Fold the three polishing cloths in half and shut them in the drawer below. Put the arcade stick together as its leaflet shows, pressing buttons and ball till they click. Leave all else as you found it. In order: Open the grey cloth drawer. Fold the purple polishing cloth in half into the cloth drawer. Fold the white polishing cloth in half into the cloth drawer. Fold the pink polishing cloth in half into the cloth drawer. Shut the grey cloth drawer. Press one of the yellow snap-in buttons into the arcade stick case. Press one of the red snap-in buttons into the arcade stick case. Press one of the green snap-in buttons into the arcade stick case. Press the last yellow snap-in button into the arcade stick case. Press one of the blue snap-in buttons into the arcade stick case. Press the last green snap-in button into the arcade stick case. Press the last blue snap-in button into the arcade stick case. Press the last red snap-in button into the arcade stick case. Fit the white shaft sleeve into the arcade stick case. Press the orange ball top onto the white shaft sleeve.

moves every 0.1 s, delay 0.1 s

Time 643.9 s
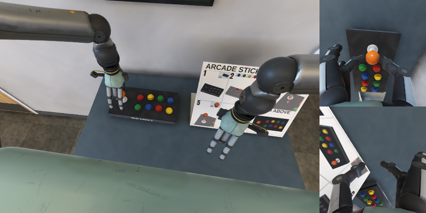C560 R560638298500600500452500412036t500472645i523598633m500526646r477598633e625538281 L456642350501600500515500599027t500522644i523422645m500478646r477422645e397539318 E508560

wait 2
L500499499t500485495m500524491
L500500499t500495499m500509498
Lt500501500m500500501
Lm500499500
Lt500501499
L500499499m500500499
L500491498t500503500m500498500
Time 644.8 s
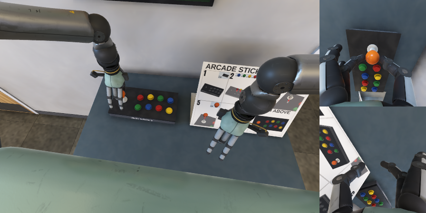C560 R560638298500600500452500412036t500472645i523598633m500526646r477598633e625538281 L456642350501600500515499599032t500524644i523422645m500475646r477422645e397539318 E508560

L500482498t500508500i500492496m500493499r500492496
L499476498t500511501i500484491m500490500r500486492
L495473497t500513500i500483491m500488500r500486492e495484494
L486477490t500513501i500487492m500488501r500487491
L477481484t500511500i500490492m500490500r500489493
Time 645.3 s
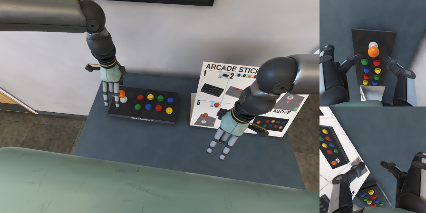C560 R560638298500600500452500412036t500472645i523598633m500526646r477598633e625538281 L453630348501600501515499599057t500537645i523405635m500463646r477408637e393532314 E508560

L470486480i500493494m500494500r500491494
L466489478r500494495
L465491477
L466491477r500498498
L467490478e475497469
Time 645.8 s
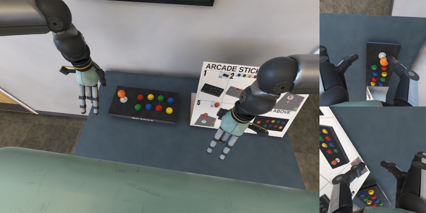C560 R560637298500600500452500412036t500472645i523598633m500526646r477598633e625538281 L435624337501600501515499599069t500544645i523398630m500457646r477401633e376533299 E508560

L467490478e476497467
L471491480e479504470
L474493482r500496496
L479495486
L485496490
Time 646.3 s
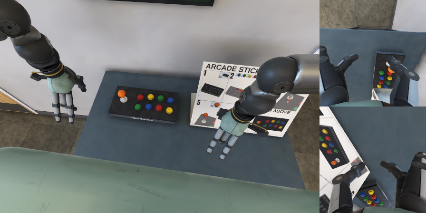C560 R560637298500600500452500412036t500472645i523598633m500526646r477598633e625538281 L421621328501600501515499599069t500544645i523398630m500457646r477400631e366534284 E508560

L493497494r500498498e496500493
L498498497e500496499
hold
hold
hold
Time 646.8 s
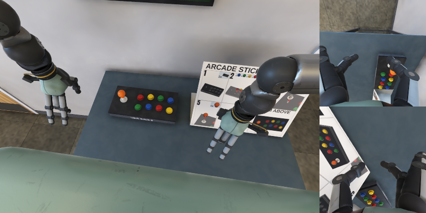C560 R560637298500600500452500412036t500472645i523598633m500526646r477598633e625538281 L417620326500600501515499599069t500544645i523398630m500457646r477401632e363536279 E508560

hold
hold
hold
hold
hold
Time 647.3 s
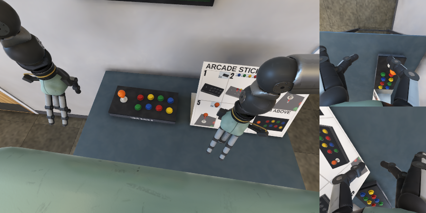C560 R560637298500600500452500412036t500472645i523598633m500526646r477598633e625538281 L417620326500600501515499599069t500544645i523398630m500457646r477401632e363536279 E508560

hold
hold
hold
hold
hold
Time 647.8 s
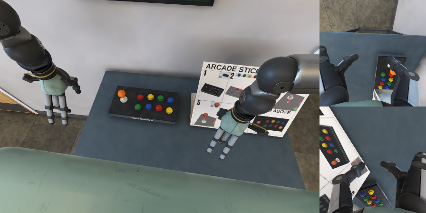C560 R560637298500600500452500412036t500472645i523598633m500526646r477598633e625538281 L417620326500600501515499599069t500544645i523398630m500457646r477401632e363536279 E508560

done
